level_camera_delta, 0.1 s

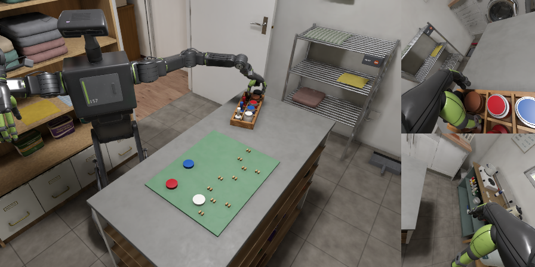R -594 527 704, 0 100 0, 34 0 -94, 96, tips 15 -12 123, 21 106 124, 4 106 125, -13 107 122, -28 104 102. L 321 800 1396, 0 100 0, -97 0 -24, 67, tips 15 -6 124, 23 -88 125, 7 -88 125, -10 -40 66, -21 -40 60. Base. Camera 908, 0 62 78, 100 0 0

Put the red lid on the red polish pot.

R500500500 L483486458500511500499t500501500i500500500m500499500r500500500l500500500
